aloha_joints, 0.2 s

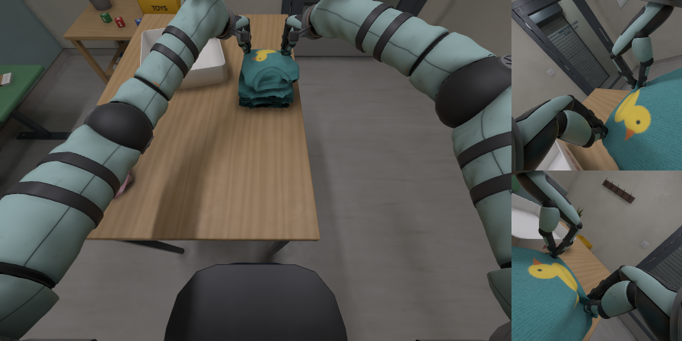R joints 96 39 -72 54 87 -44 38, 777 -87 904, 19 20 -96, 93 29 25, 0, tips 13 30 105, 18 43 106, 4 43 107. L joints 85 18 -25 47 57 -64 31, 776 26 904, 19 -21 -96, -92 31 -25, 0, tips 11 -37 103, 18 -37 103, 3 -41 107. Torso joints 151. Base. Head 0 48. Camera 200 0 1240, 46 0 -89, 0 -100 0
[1.490, 0.306, -0.437, 0.821, 0.991, -1.123, 0.536, 0.00, 0.011, -0.037, 0.103, 0.018, -0.037, 0.103, 0.003, -0.041, 0.107, 1.683, 0.678, -1.260, 0.946, 1.522, -0.765, 0.660, 0.00, 0.013, 0.030, 0.105, 0.018, 0.043, 0.106, 0.004, 0.043, 0.107, 0.151, 0.000, 0.000, 0.000, 0.001, 0.836]

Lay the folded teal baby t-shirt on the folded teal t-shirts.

[1.493, 0.307, -0.436, 0.815, 0.993, -1.122, 0.531, 0.00, 0.018, -0.067, 0.084, 0.014, -0.017, 0.090, 0.005, -0.025, 0.097, 1.682, 0.688, -1.264, 0.968, 1.510, -0.766, 0.680, 0.00, 0.018, 0.068, 0.083, 0.014, 0.018, 0.092, 0.005, 0.028, 0.097, 0.151, 0.000, 0.000, 0.000, 0.002, 0.836]
